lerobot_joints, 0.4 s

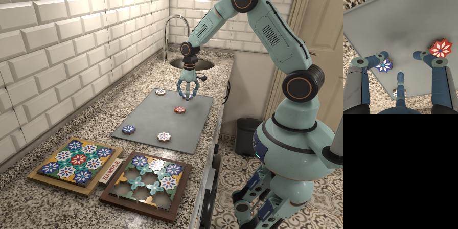R joints 40 35 101 4 41 -68, 388 -327 54, -1 0 -100, 90 43 0, 62, tips 0 -39 147, 33 20 147, -34 19 147. Torso joints 316. Base. Camera 485 795 596, -1 -86 -51, -100 0 3
{"j1.pos": 39.7, "j2.pos": 34.9, "j3.pos": 101.1, "j4.pos": 4.3, "j5.pos": 41.0, "j6.pos": -68.5, "grip.pos": 43, "thumb_x.pos": 0.0, "thumb_y.pos": -39.0, "thumb_z.pos": 147.0, "index_x.pos": 33.5, "index_y.pos": 19.5, "index_z.pos": 147.0, "middle_x.pos": -33.8, "middle_y.pos": 19.3, "middle_z.pos": 146.6, "t1.pos": 315.6, "forward.pos": 0.0, "left.pos": 0.0, "turn_left.pos": 0.0}

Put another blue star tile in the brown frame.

{"j1.pos": 45.1, "j2.pos": 39.7, "j3.pos": 93.4, "j4.pos": 4.0, "j5.pos": 43.9, "j6.pos": -73.5, "grip.pos": 44, "thumb_x.pos": 0.0, "thumb_y.pos": -39.1, "thumb_z.pos": 147.0, "index_x.pos": 33.6, "index_y.pos": 19.7, "index_z.pos": 147.0, "middle_x.pos": -33.9, "middle_y.pos": 19.4, "middle_z.pos": 146.6, "t1.pos": 315.7, "forward.pos": -0.1, "left.pos": 0.1, "turn_left.pos": 0.0}
